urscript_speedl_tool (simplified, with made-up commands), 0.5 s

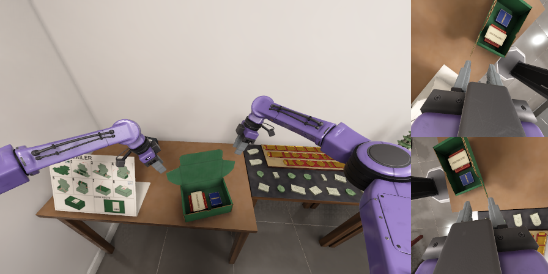R 144 466 493, -33 94 -5, -2 5 100, 37. L -188 487 409, 32 94 11, 47 -6 -88, 37. Base. Camera 765, 0 63 78, 100 0 0

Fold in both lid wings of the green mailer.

right: speedl(in_tool([-0.041, 0.020, 0.100, 0.07, 0.06, -0.29]), a=5)
right: rq_move(155)
left: speedl(in_tool([0.001, -0.037, 0.064, -0.08, 0.05, 0.42]), a=5)
left: rq_move(155)
set_base([0.000, 0.000, 0.000])
